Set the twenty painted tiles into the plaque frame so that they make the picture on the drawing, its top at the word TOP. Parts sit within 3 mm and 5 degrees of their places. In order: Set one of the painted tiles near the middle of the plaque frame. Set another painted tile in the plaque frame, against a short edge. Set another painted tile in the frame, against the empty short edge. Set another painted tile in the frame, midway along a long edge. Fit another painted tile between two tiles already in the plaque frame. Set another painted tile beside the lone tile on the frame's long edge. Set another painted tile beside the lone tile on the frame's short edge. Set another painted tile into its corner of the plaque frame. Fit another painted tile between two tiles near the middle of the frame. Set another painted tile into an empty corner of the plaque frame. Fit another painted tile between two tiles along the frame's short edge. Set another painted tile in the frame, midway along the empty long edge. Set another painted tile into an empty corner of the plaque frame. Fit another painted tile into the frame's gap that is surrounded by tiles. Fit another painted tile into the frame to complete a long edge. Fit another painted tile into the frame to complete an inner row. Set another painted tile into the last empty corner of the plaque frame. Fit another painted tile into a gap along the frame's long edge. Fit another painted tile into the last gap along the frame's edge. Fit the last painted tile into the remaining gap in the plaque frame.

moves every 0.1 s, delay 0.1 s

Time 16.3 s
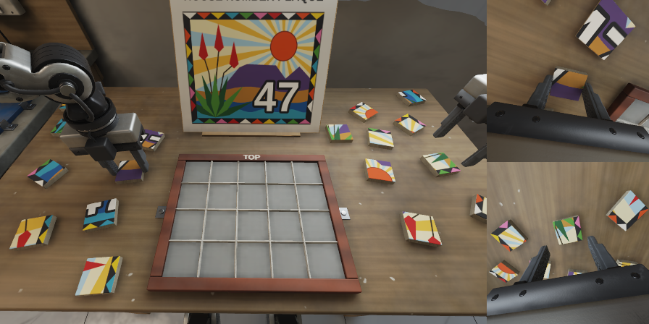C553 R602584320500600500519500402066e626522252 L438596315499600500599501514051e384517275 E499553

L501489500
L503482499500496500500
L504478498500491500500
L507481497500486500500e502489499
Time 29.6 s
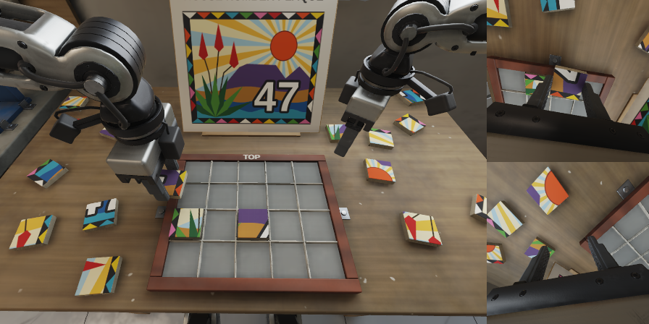C553 R556583327500600500446500416066e609514281 L471583299500600500507500600051e402510290 E499553

R545505524501484500500 L553500496500498499500
R542507522501484500500 L552499493
R536508519500484499500 L552499491500499500500
R527507514500487499500 L552500489
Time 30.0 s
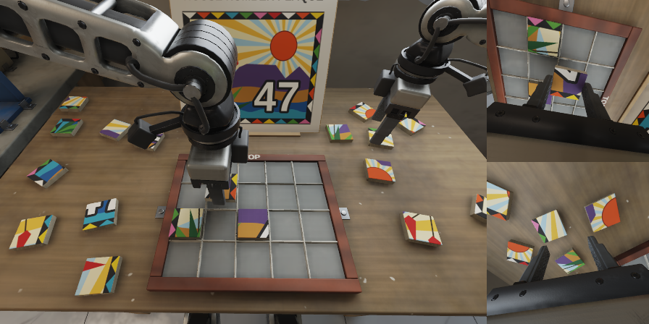C553 R574586336500600500468500405066e613518277 L494583296500600500505500600051e425509300 E499553

R519505510501490500500 L551500487500499499500
R510502505501494500500 L550502484500498499500
L549504483
L544506484501499499500
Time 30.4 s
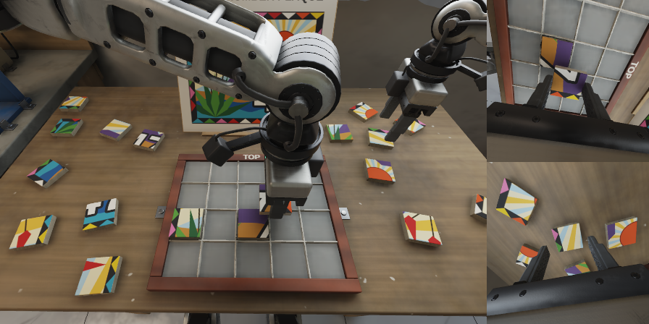C553 R579588339500600500477500403066e613519277 L516584290500600499502501600051e448510303 E499553

R499500500 L537507485501498499500
L528507488
L519505492
L510502496
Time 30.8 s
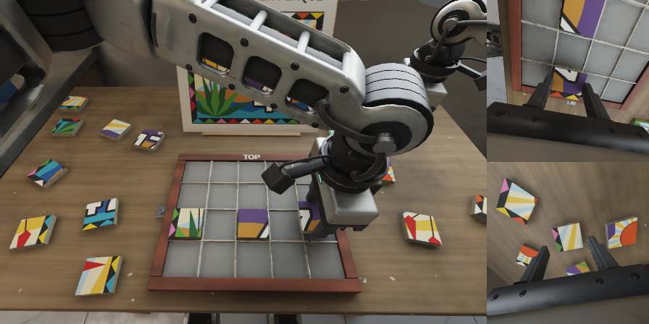C553 R579588339500600501477501403066e613519277 L529587284500600500501500600051e462513301 E499553

hold
L500500500
hold
R500502500 L499501500
R501509500499501500500 L499505500500500501500
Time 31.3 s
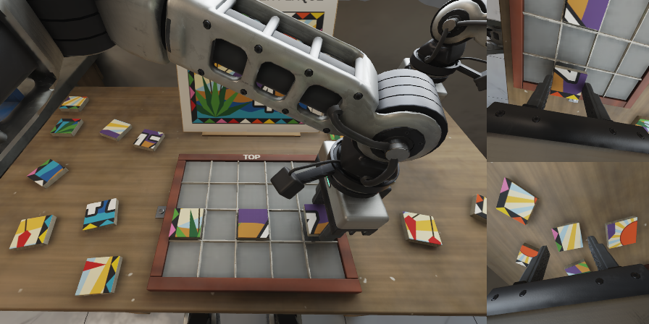C553 R579588339500600501477501403066e613519277 L530587284501600500501500600051e462513301 E499553

R501516500 L499509500499499502500
R500517499 L500510500
R500514499 L501509500
R501509499 L501506500
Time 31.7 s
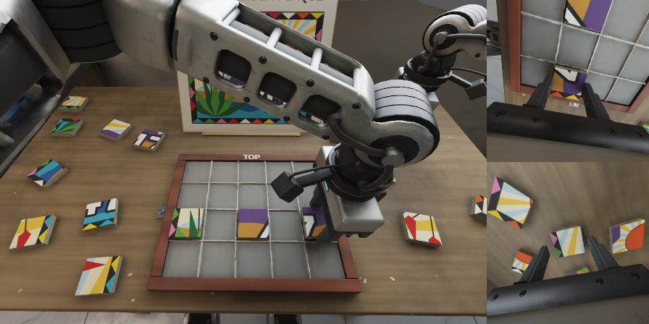C553 R579594339500600500476500403066e613522278 L530591284499600499500501600051e464515301 E499553

R501505500500500500480 L501504501500500500515
L500503500
hold
hold
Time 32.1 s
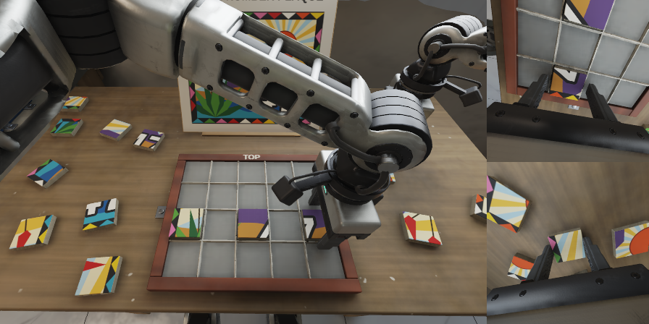C553 R579596339500600500476500403051e613522278 L530593284499600499500501600066e464516301 E499553

hold
R499500500500500500495
hold
R500500500
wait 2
R500495500 L500494500501501500500
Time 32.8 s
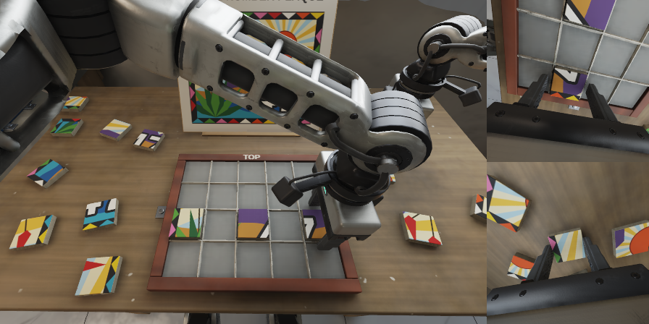C553 R579596339500600500476500403051e613522278 L530593284499600499500501600066e464516301 E499553

R500488500 L499489501
R496481498 L494485504501501499500e491488500
R490478497500499500500e500490498 L486485509500502499500
R483480495500498500500e498488500 L477487514500503500500
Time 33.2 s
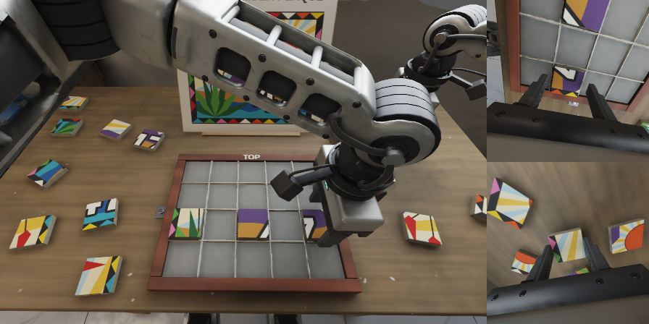C553 R578590338500600500476500403051e613519277 L528588285500600501502499600066e460512301 E499553

R478485493500498500500 L470490518500503500500
R473491491500497500500 L463494522500503500500
R470494490 L458496525500503500500
R469497489500498500500 L456498527500504501500
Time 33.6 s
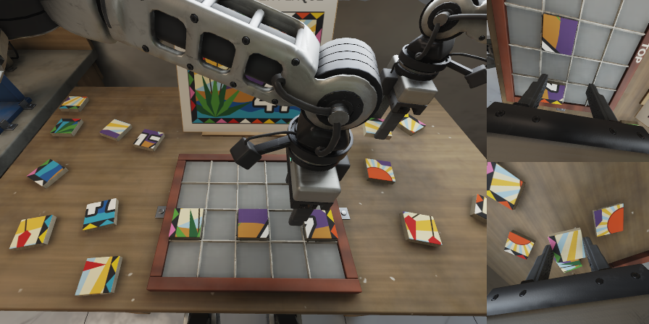C553 R568584335500600500480500402051e611516279 L514584294500600501506499600066e442510303 E499553

R469499489500497500500 L457500527500504501500
R469500490499497501500 L457501526500503500500
R469500490499497501500 L457500526500503500500
R468500489 L457500526500504500500
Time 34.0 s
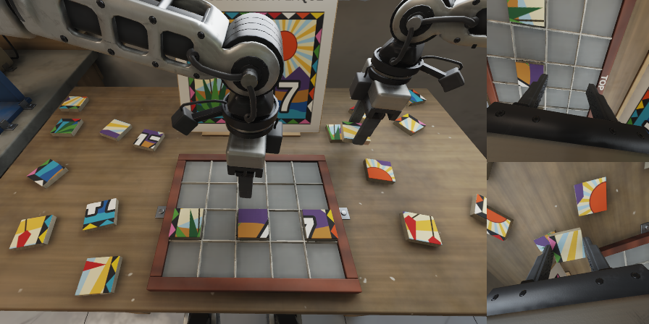C553 R554584330500600500484500401051e606515284 L495584305500600501512499599066e423511300 E499553

R469500489500498500500e485493513 L457500526500504500500e463501487
R469500490500497500500 L456500526500503501500
R469499490500497500500 L456500527500503501500
R469500489500497500500 L457500527500503500500
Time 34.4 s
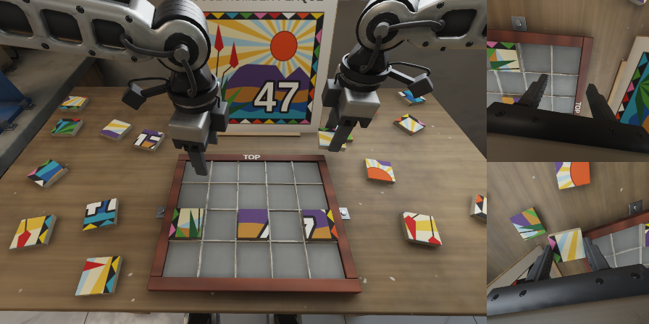C553 R540584326500600500488500401051e599513290 L476584317500600501517499599066e407513294 E499553

R469500489 L457501526500503500500
R469500490500498501500 L457503526500504500500
R469500490500497501500 L458505526500504501500
R469500490500497500500 L461507524500503501500
